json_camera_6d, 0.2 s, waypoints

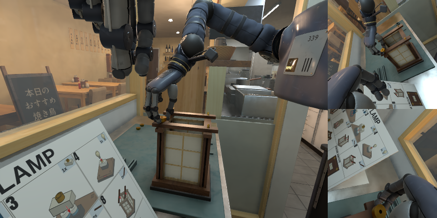R -6 23 484, -2 97 25, -86 11 -50, 18, tips 14 29 124, 24 61 126, 6 61 125, -10 43 56, -22 41 51. L -31 -42 147, -2 97 25, -5 24 -97, 20, tips 15 -29 124, 24 -65 125, 6 -64 125, -10 -40 66, -21 -39 60. Base. Camera 380, 2 -97 -24
{"right": {"position": [-0.006, 0.023, 0.484], "rotation": [0.513, 0.226, -0.828, -0.858, 0.110, -0.502], "gripper": 0.018, "thumb": [0.014, 0.029, 0.124], "index": [0.024, 0.061, 0.126], "middle": [0.006, 0.061, 0.125], "ring": [-0.010, 0.043, 0.056], "little": [-0.022, 0.041, 0.051]}, "left": {"position": [-0.031, -0.042, 0.147], "rotation": [0.998, 0.036, -0.047, -0.054, 0.244, -0.968], "gripper": 0.020, "thumb": [0.015, -0.029, 0.124], "index": [0.024, -0.065, 0.125], "middle": [0.006, -0.064, 0.125], "ring": [-0.010, -0.040, 0.066], "little": [-0.021, -0.039, 0.060]}, "base": [0.000, 0.000, 0.000]}

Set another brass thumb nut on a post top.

{"right": {"position": [-0.008, 0.024, 0.484], "rotation": [0.123, 0.253, -0.960, -0.992, 0.008, -0.125], "gripper": 0.002, "thumb": [0.017, 0.044, 0.120], "index": [0.023, 0.053, 0.123], "middle": [0.006, 0.054, 0.122], "ring": [-0.010, 0.042, 0.056], "little": [-0.021, 0.041, 0.051]}, "left": {"position": [-0.031, -0.042, 0.147], "rotation": [0.998, 0.035, -0.047, -0.054, 0.244, -0.968], "gripper": 0.020, "thumb": [0.015, -0.029, 0.125], "index": [0.023, -0.064, 0.126], "middle": [0.006, -0.064, 0.125], "ring": [-0.010, -0.040, 0.065], "little": [-0.021, -0.039, 0.059]}, "base": [0.000, 0.000, 0.000]}
